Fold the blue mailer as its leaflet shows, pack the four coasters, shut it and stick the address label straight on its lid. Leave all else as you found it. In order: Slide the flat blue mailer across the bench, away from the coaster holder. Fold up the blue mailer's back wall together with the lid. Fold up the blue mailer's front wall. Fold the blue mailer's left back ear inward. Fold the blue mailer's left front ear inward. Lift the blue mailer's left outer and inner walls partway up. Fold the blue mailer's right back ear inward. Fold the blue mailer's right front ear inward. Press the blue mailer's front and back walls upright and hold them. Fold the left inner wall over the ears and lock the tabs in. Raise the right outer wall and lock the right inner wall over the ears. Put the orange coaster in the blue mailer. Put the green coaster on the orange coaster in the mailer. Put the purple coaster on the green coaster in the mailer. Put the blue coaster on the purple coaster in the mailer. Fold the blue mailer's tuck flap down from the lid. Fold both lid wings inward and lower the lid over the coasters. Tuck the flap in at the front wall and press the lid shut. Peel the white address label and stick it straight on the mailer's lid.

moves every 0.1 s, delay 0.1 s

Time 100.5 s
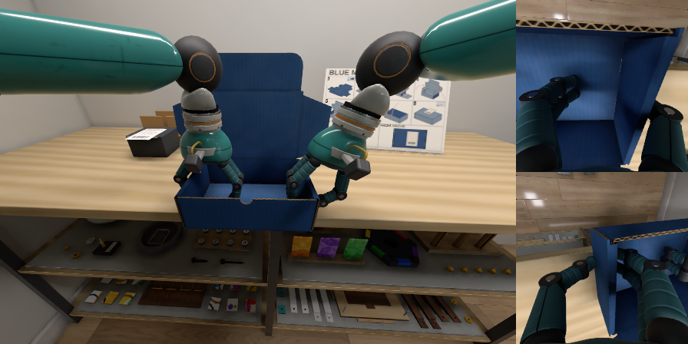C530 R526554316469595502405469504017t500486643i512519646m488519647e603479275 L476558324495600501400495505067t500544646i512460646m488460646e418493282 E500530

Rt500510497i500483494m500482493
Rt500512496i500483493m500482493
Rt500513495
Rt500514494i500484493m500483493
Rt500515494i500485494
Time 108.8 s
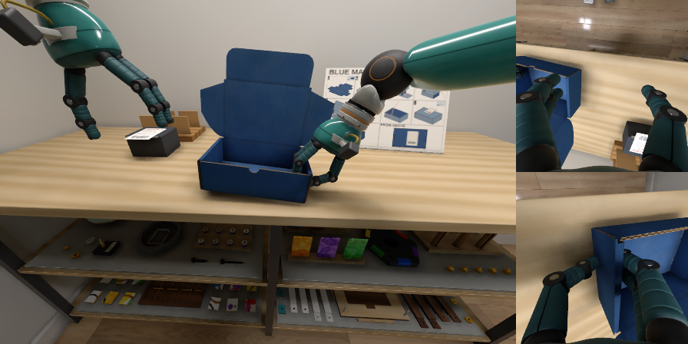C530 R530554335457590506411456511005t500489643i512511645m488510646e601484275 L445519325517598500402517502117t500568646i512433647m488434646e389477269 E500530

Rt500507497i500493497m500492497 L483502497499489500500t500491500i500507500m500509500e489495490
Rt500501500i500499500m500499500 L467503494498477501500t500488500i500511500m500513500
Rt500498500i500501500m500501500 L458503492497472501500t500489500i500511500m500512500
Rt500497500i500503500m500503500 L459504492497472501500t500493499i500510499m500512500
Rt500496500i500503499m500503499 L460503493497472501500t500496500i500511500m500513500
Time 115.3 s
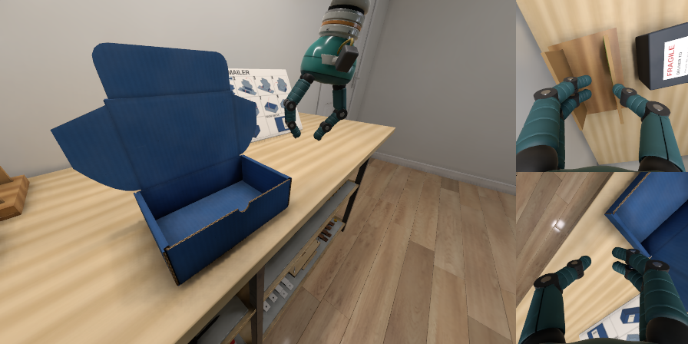C530 R528524336483598501402483501030t500476645i512522647m488523646e589463282 L357525310502600502548501412030t500524645i512477646m488477647e365466235 E500530

L493502488499495500500
L486503475499489500500
L483503469499487500500
L484504469499487500500
L484504470499487501500
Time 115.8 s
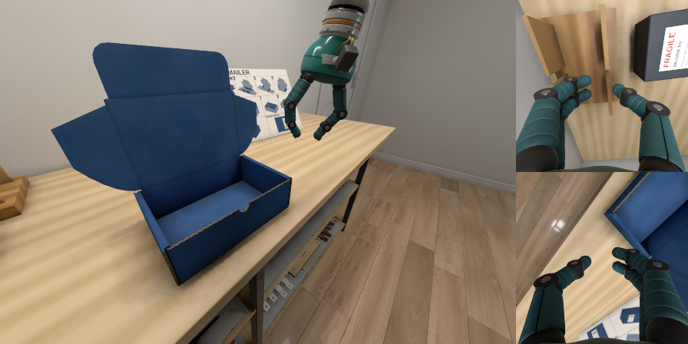C530 R528524336483598501402483501030t500476645i512522647m488523646e589463282 L350527297501600501564501423030t500524645i512477646m488477647e362460225 E500530

L484504473498488501500
L490502483499492500500
L497501494
hold
hold
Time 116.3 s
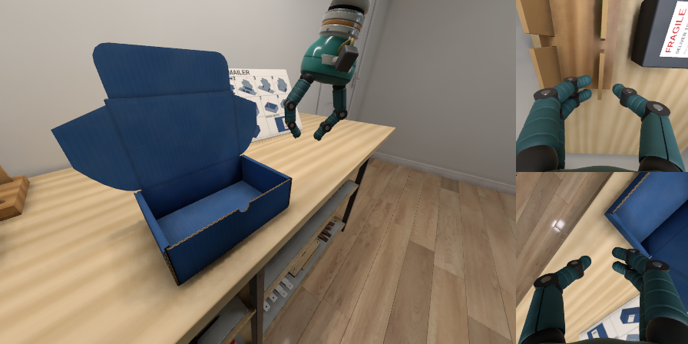C530 R528525336483598500402483501030t500476645i512522647m488523646e589463282 L346528291500600500571500430030t500524645i512477646m488477647e362455219 E500530

hold
hold
hold
L501499500
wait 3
L499511500t500498500i500501500m500502500
L499522500t500495499i500504499m500505499
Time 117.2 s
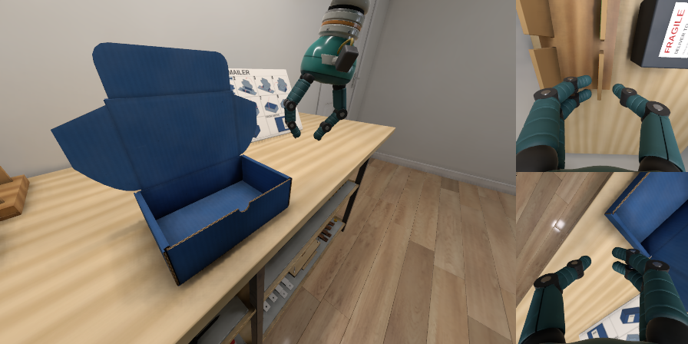C530 R528524336483598501402483501030t500476645i512522647m488523646e589463282 L346528291500600500571500430030t500524645i512477646m488477647e362455220 E500530

L499527500t500499500i500501500m500502500
L499523500m500499500
L500515500m500498500
hold
hold
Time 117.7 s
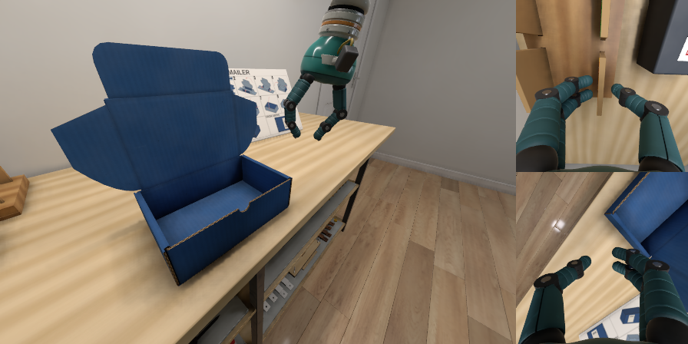C530 R528524336483598501402483501030t500476645i512522647m488523646e589463282 L346539291500600500571500430027t500522645i512479646m488478646e361460221 E500530

hold
Lt500496500i500504500m500505500
hold
Li500504500
Lt500496500i500504500m500505500
Lt500496500i500504500m500505500
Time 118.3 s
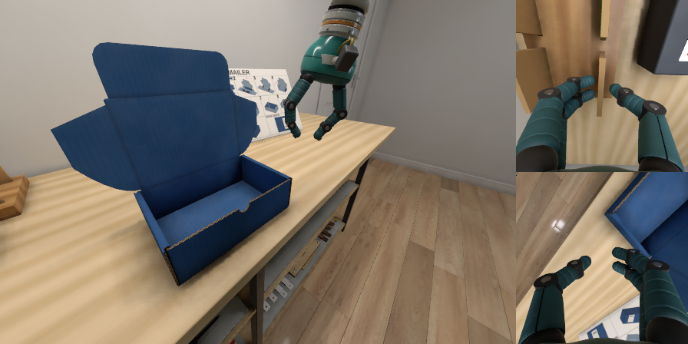C530 R528524336483598501402483501030t500476645i512522647m488523646e589463282 L346539291500600500571500430019t500519645i512482646m488483646e362460221 E500530

Lt500496500i500504500m500505500
Lt500496500i500504500m500505500
Lt500496500i500504500m500505500
Lt500496500i500504500m500505500
Lt500496500i500504500m500505500
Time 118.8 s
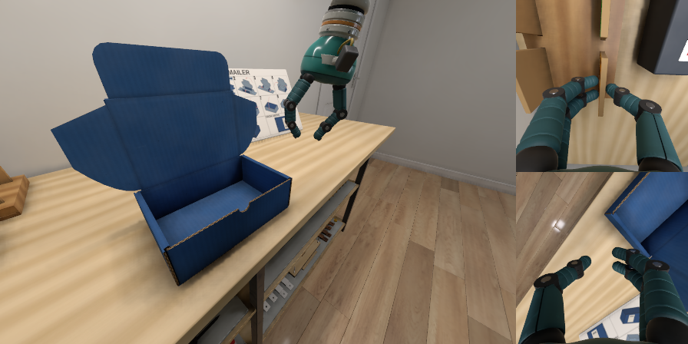C530 R528524336483598501402483501030t500476645i512522647m488523646e589463282 L346539291500600500571500430007t500513645i512488646m488489647e362460221 E500530

Lt500501500i500504500m500500499
Li500505500m500500499
Lt500497499i500501500m500504499
Lt500492497i500502498m500506498
Lt500488496i500504498m500508498
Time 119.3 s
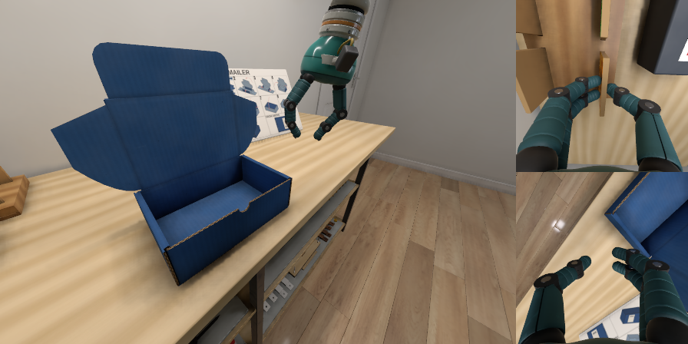C530 R528524336483598501402483501030t500476645i512522647m488523646e589463282 L346539291500600500571500430005t500513645i512490647m488491647e362459221 E500530

Lt500490496i500505497
Lm500508497
Lt500492497
L503489500
L509470499500502500500
L521460499500504500500
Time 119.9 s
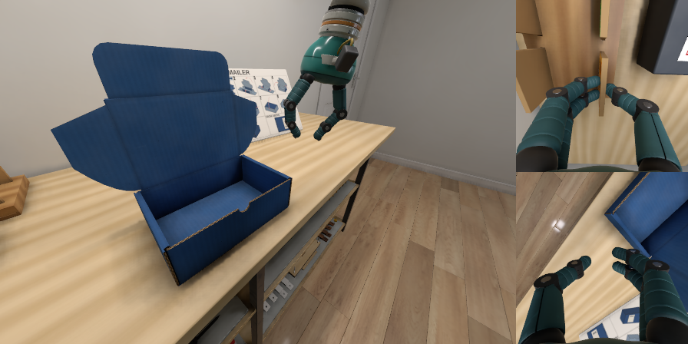C530 R528525336483599500401483501030t500476645i512522647m488523646e589463282 L347535291500600500571500429004t500512645i512490646m488491647e362456220 E500530

L535464498500507500500
L544473497500509500500
L547476497500509500500
L548478497501510500500
L548480497502511500500
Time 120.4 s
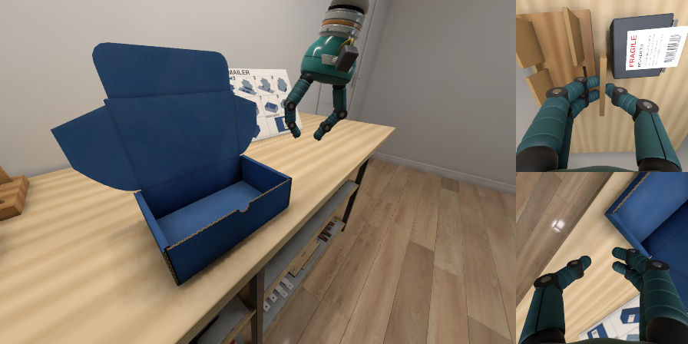C530 R528525336483599500402483501030t500476645i512522647m488523646e589463282 L370517290499600501558502419004t500511645i512490646m488491647e364447216 E500530

L549482496502511499500
L549484496503512498500
L550487496504512498500
L551491495504513498500
L552494495504514497500
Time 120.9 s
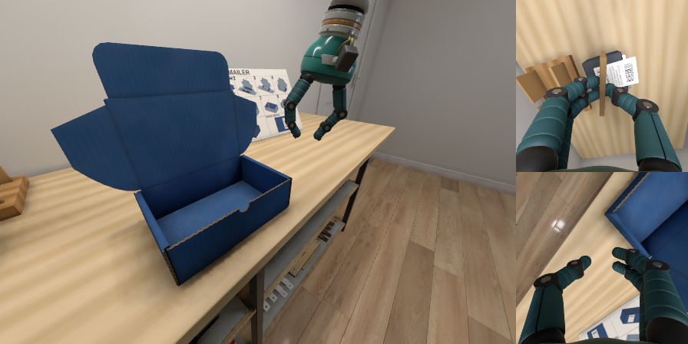C530 R528524336483599501401483501030t500476645i512522647m488523646e589463282 L395510288501600507541506409004t500511645i512490646m488491647e364446216 E500530

L552496495504514497500
L552499496504515497500e497517519
L551502497504515497500e500521526
L552503498504516497500
L552504499505517497500
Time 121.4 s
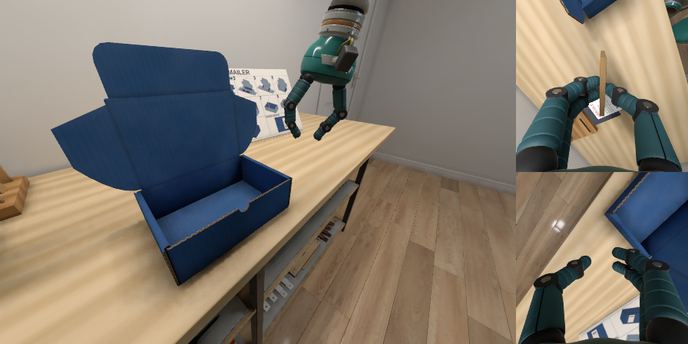C530 R528525336483599501401483501030t500476645i512522647m488523646e589463282 L423510286509599514515512402004t500511645i512490646m488491647e364456229 E500530

L551507501505517497500
L550507505505517498500
L547508508505517498500
L545508512506517498500
L542508516507517498500
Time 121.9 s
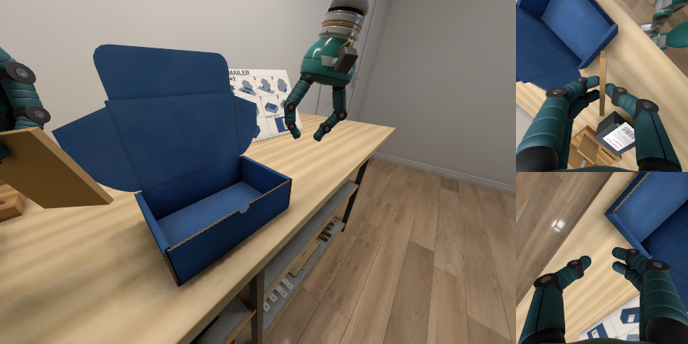C530 R528525336483599501401483501030t500476645i512522647m488523646e589463282 L450514288518597518484521404004t500511645i512490646m488491647e373472252 E500530

L539509519507517499500
L536511523508516499500i500505498m500509496
L534512526509516498500
L531515528510515498500
L529517530511515498500
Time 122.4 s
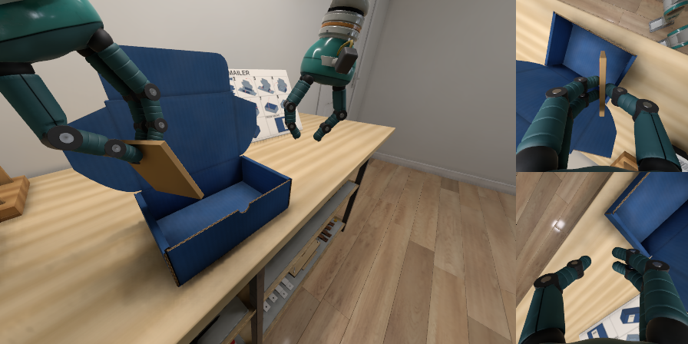C530 R528525336483599501401483501030t500476645i512522647m488523646e589463282 L472520302528592526454537419003t500511645i512490646m488491647e386482266 E500530

L527521531512514497500
L527525531513513496500
L525529529512512496500
L523534526511510496500
L517534519508507497500
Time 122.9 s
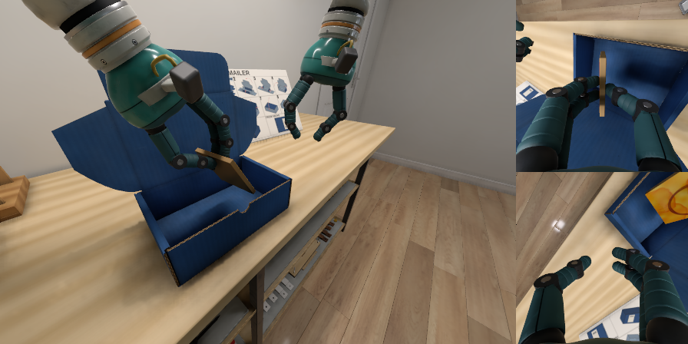C530 R528525336483599501401483501030t500476645i512522647m488523646e589463282 L486533316539585536441553439003t500511645i512490646m488491647e395495269 E500530

L508528510504503498500
L499522501
L491521492
L486521488
L487523488e487507487
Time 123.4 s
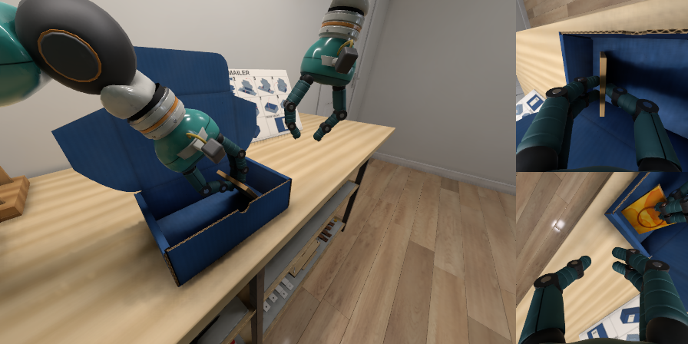C530 R528525336483598501402483501030t500476645i512522647m488523646e589463282 L486548317543582538439558445004t500512646i512491646m488492646e393502264 E500530

L491520492
L496511497500500500500i500502500m500507498
hold
L499502500
hold
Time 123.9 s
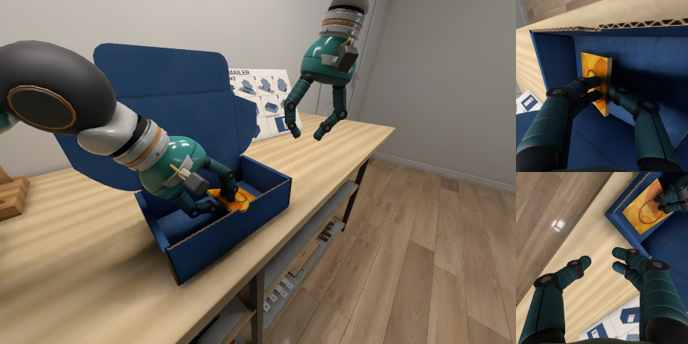C530 R528525336483598501402483501030t500476645i512522647m488523646e589463282 L484552315544581539440559446007t500515647i512491646m488491646e391504262 E500530

L498504499497500503500t500494498i500501500m500504499
L496509497495500505500t500501500i500501500m500501500
L493510494494499506500t500501500i500499500m500499500
L489506491t500501499i500498499m500498499
L488489490498500502500t500500499i500497499m500498499
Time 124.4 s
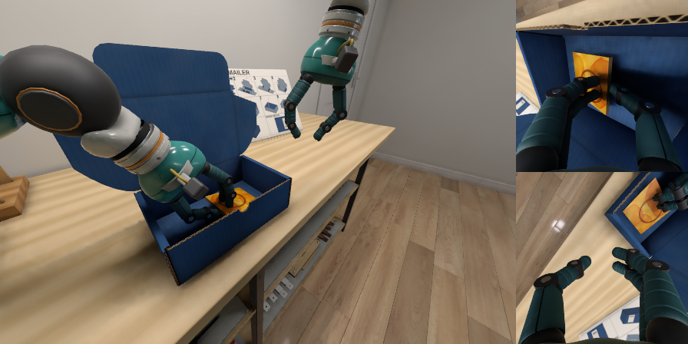C530 R528525336483598500402483501030t500476645i512522647m488523646e589463282 L482555313539585535437552443014t500519648i512489646m488489647e390503262 E500530

L490466490498500502500
L491450489497499503500t500500499m500498500
L490448486496496503500t500499499i500499501m500498501
L486452483494491502500t500498499i500499501
L481454480493486501500t500498499i500499501m500498501
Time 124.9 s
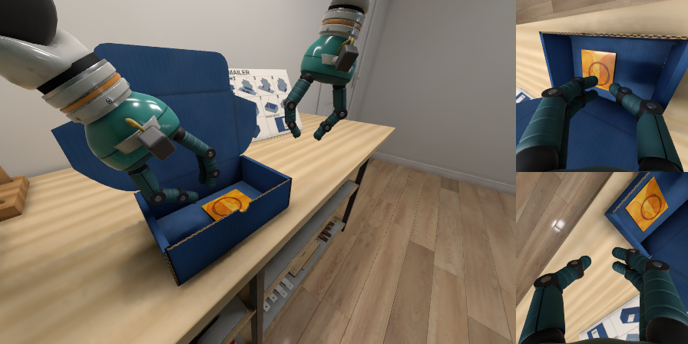C530 R528525336483598501402483501030t500476645i512522647m488523646e589463282 L475535306534588532438547437015t500518647i512486646m488486646e385489263 E500530

L476457479493483500500t500498499m500499500
L474459480493482500500
L472460484493482500500
L469463488493482500500e484467484
L466467492494482500500
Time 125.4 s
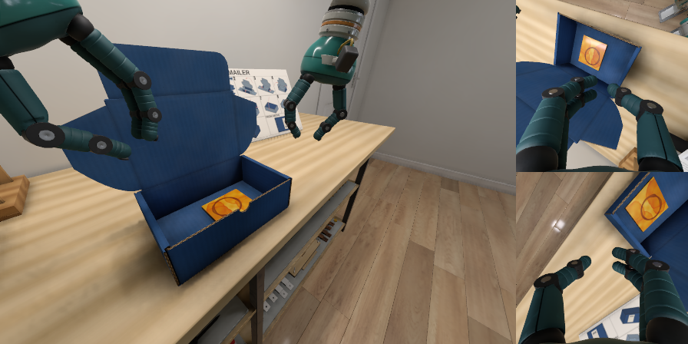C530 R528525336483598500402483501030t500476645i512522647m488523646e589463282 L459510296523593530464537414014t500517646i512486647m488485646e377472257 E500530

L465471495494483500500
L462477499493483501500
L459482504493482501500
L457488507494482501500
L455494509494482501500
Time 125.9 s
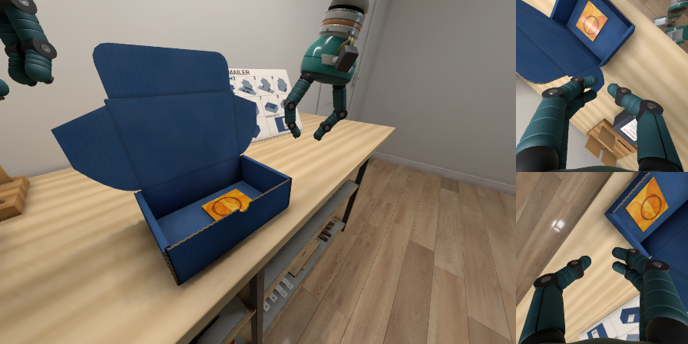C530 R528525336483598501402483501030t500476645i512522647m488523646e589463282 L438498296512596525495526404014t500517646i512485647m488485646e369461244 E500530

L453501510494482501500
L451508511494482501500
L450514511493483501500
L451518511493484501500
L451522510494484501500
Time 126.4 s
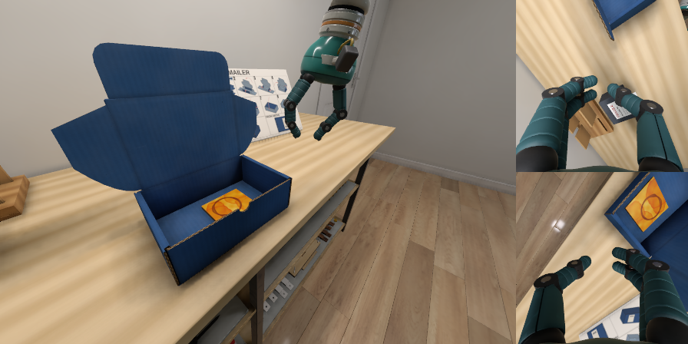C530 R528525336483598501402483501030t500476645i512522647m488523646e589463282 L414502301505598517523515404014t500517646i512485647m488485646e365458234 E500530

L452525509494485501500
L453526508494486501500
L453528508494485501500
L454528508495485501500
L454528509496485500500
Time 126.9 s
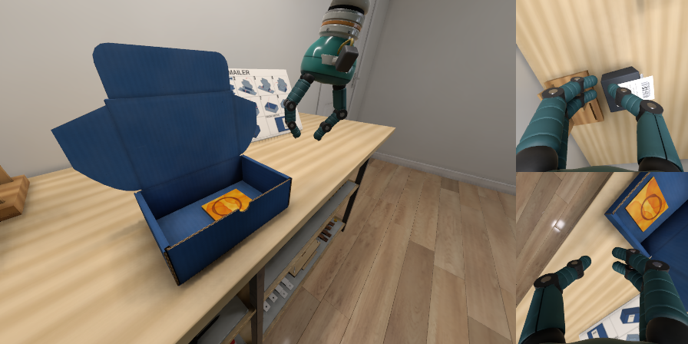C530 R528524336483598501402483501030t500476645i512522647m488523646e589463282 L388516305501600506549505413014t500517646i512485647m488485646e364461232 E500530

L453526510496485500500
L452525511496484500500e503511511
L463518509498487500500e503508510
L483508505
L497501501
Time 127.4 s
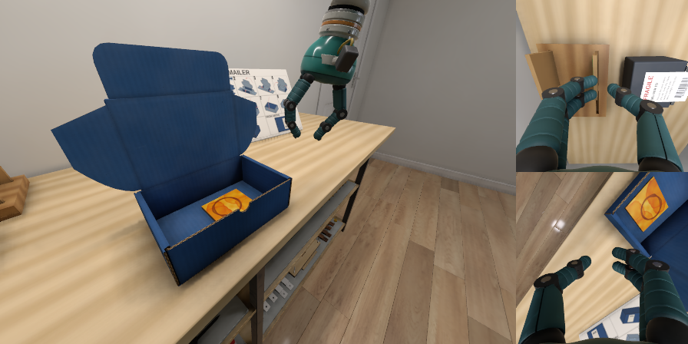C530 R528525336483599501401483501030t500476645i512522647m488523646e589463282 L366528310501600500570499428014t500517645i512485647m488485646e365467236 E500530

hold
L500499500500500501500
hold
hold
L498511500t500507500i500493500m500493500
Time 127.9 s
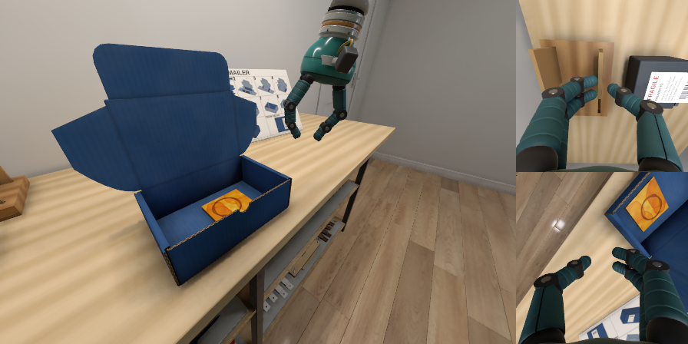C530 R528525336483598500402483501030t500476645i512522647m488523646e589463282 L366528310500600500570500428014t500517646i512485647m488485646e365467236 E500530

L497521501
L497526501
L499524500t500502500
L500516500
Li500499500
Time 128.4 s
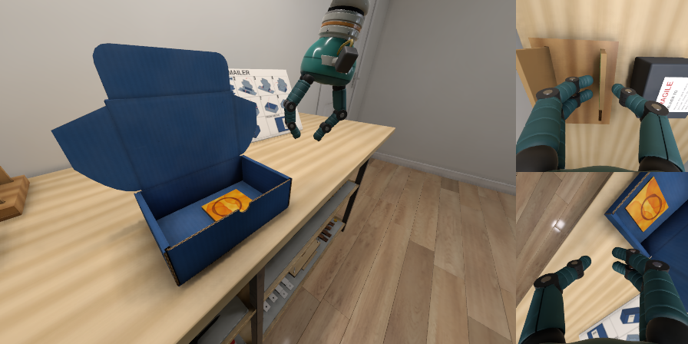C530 R528525336483599500402483501030t500476645i512522647m488523646e589463282 L365539310500600500570500428027t500523646i512479647m488478647e365471237 E500530

hold
hold
Lt500495500i500504500m500504500
Li500505500m500505500
Lt500495500i500505500
Lt500495500i500505500m500505500
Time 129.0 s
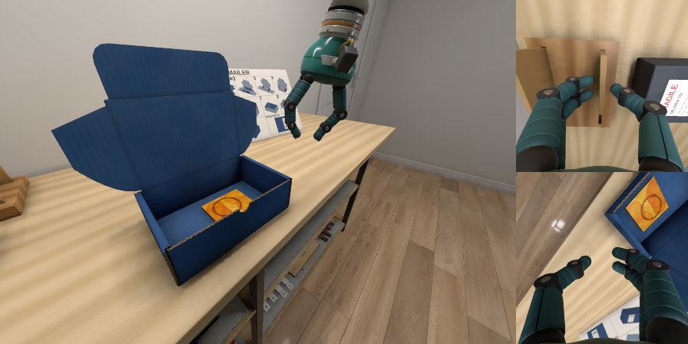C530 R528525336483598501402483501030t500476645i512522647m488523646e589463282 L365539310500600500570500428019t500519646i512482647m488482647e365472237 E500530

Lt500495500i500505500m500505500
Lt500495500i500505500m500505500
Lt500495500i500505500m500505500
Lt500495500i500505500m500505500
Lt500495500i500505500m500505500
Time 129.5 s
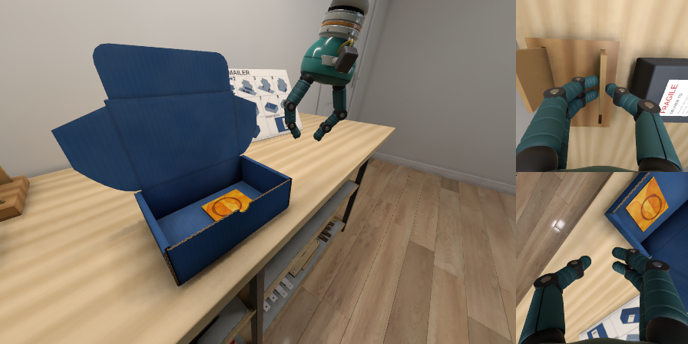C530 R528525336483598501402483501030t500476645i512522647m488523646e589463282 L365539310500600500570500428007t500512646i512488647m488488647e365471237 E500530

Lt500499500i500501500m500502500
Lt500496498i500503499m500502499
Lt500493496i500505497m500505497
Lt500490496i500507497m500507497
Lt500491496
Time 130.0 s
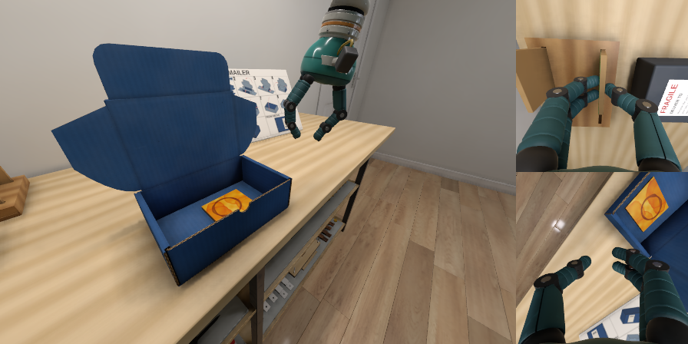C530 R528525336483598500402483501030t500476645i512522647m488523646e589463282 L365539310500600500570500428004t500511645i512490647m488490646e365471237 E500530

L501496500i500507497
L507479500500502500500
L516462501500505500500
L530461497500509501500
L542469493501513500500
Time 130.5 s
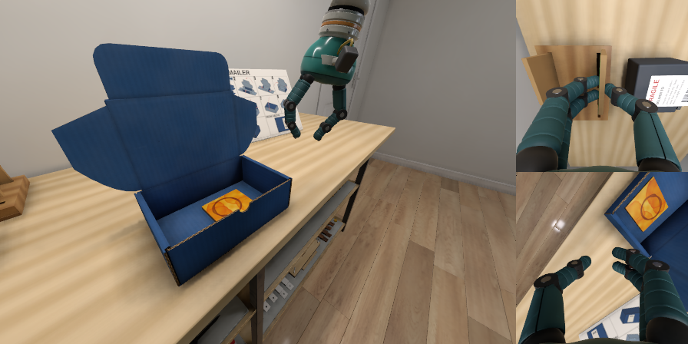C530 R528525336483599501402483501030t500476645i512522647m488523646e589463282 L372527310499600500564501423003t500510645i512490647m488490647e365467236 E500530

L546474487502515499500
L547477481502516498500
L546480477503515497500
L546483475504515496500
L547486474504515496500
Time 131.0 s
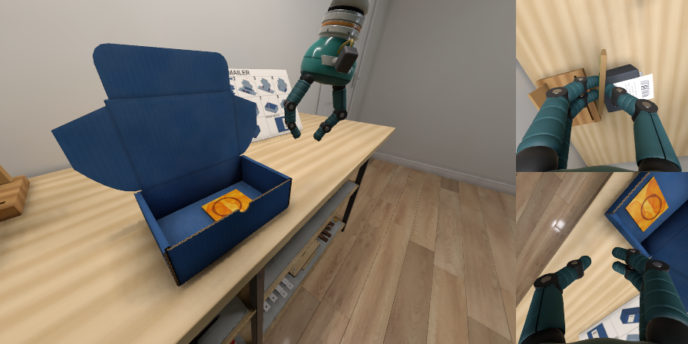C530 R528525336483598500402483501030t500476645i512522647m488523646e589463282 L397515300503600506540504409003t500510645i512490647m488490647e364459229 E500530

L548488475504515495500e500485490
L550491478505515495500
L551494481505515495500
L552496485506515496500
L553499489506515496500
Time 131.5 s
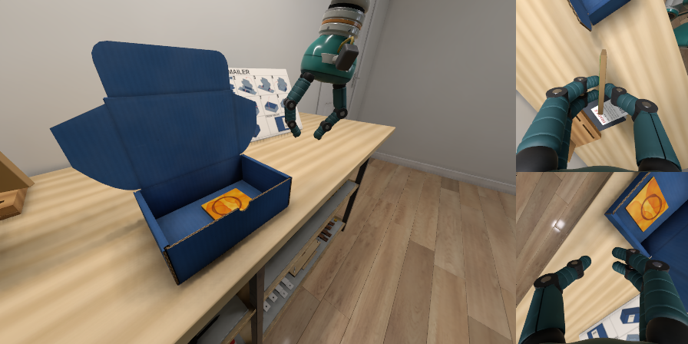C530 R528524336483598501402483501030t500476645i512522647m488523646e589463282 L424510289513598513514511402003t500510645i512490647m488490647e364456229 E500530

L554501495506515497500
L554503500507516498500
L555506505508517499500
L553507510508516499500
L551509516508516500500
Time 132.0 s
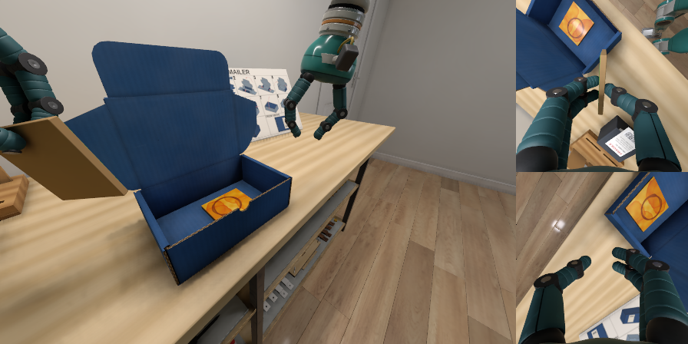C530 R528524336483599501401483501030t500476645i512522647m488523646e589463282 L454512290521596521485524404003t500510645i512490647m488490647e373470252 E500530

L547511520509517501500
L542513524509517501500e531517533
L538514527510516501500e528514526
L532516528510516501500
L529519529510516500500
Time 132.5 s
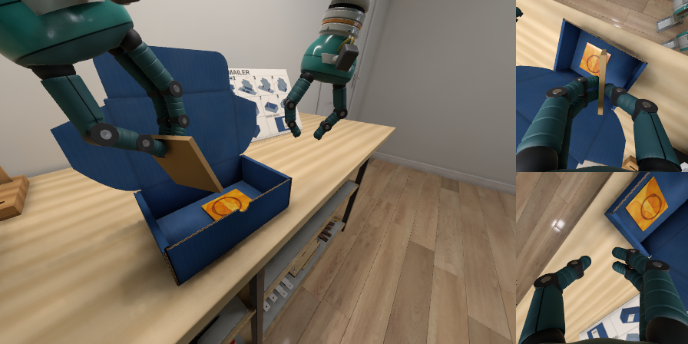C530 R528525336483599500402483501030t500476645i512522647m488523646e589463282 L478521305527592530454539421003t500510645i512490647m488490647e389480269 E500530

L524521530511516498500
L521524530512515496500
L517529527512514495500
L515533524511512495500
L509531516507507496500
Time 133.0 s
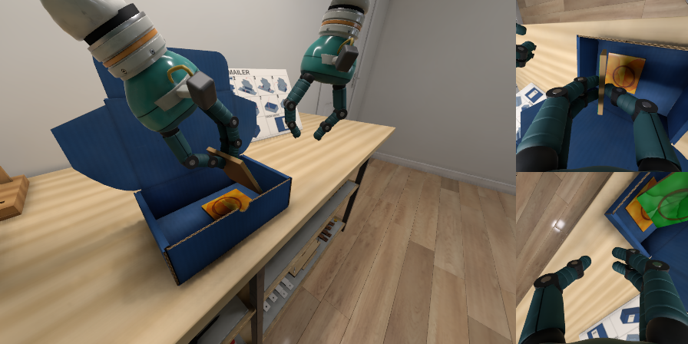C530 R528524336483599501402483501030t500476645i512522647m488523646e589463282 L488534318541583537440555442003t500510645i512490647m488490647e395492270 E500530

L503526507
L495522497
L488521489500500500500
L486522488
L488523490
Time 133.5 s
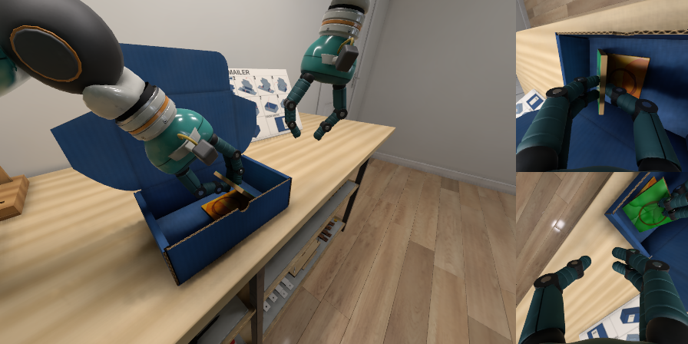C530 R528524336483598501402483501030t500476645i512522647m488523646e589463282 L485548316543582539439558445004t500512646i512490646m488490646e392499265 E500530

L493515494
Li500504499
hold
hold
L497507497497500504500t500494498i500502500m500502500
L494512495494500506500t500501500i500501500m500501500
